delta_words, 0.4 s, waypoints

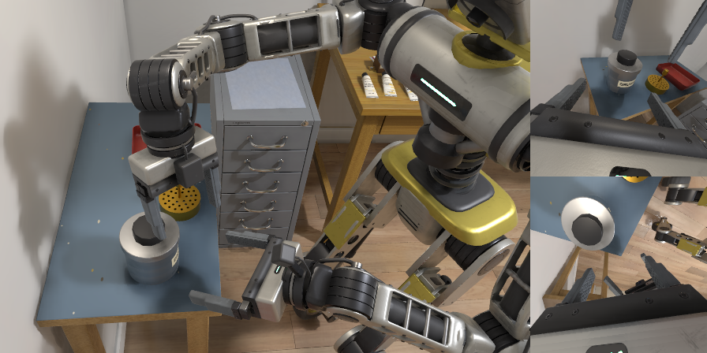R -62 535 431, 17 97 -18, 74 -1 67, 89. L -13 598 383, -88 32 36, 38 1 92, 110. Base. Camera 695, 7 71 70, 99 -10 0

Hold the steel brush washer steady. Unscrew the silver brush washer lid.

R left 56 down 14 away 10 tipaway 12 cw 35 tipleft 5 close 4 L left 28 down 18 away 26 tipaway 1 ccw 1 tipleft 3 B500500500
